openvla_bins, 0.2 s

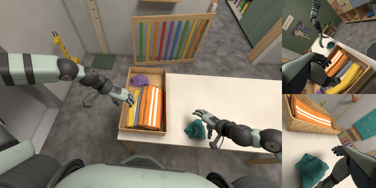R 294 152 620, -1 50 86, -33 -82 47, 81, tips 12 -24 96, 18 102 96, 3 103 97, -11 103 94. L -77 47 572, 7 52 85, -99 -6 12, 46, tips 13 -10 105, 17 -69 105, 3 -69 105, -10 -69 102. Base. Head 5 58. Camera 687, 0 -53 -85

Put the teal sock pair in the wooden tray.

129 132 129 128 127 127 255 128 128 128 128 128 128 128 128 128 128 128 128 128 128 128 128 128 128 147 128 128 128 128 128 128 128 128 128 128 128 128 128 128 128 128 128
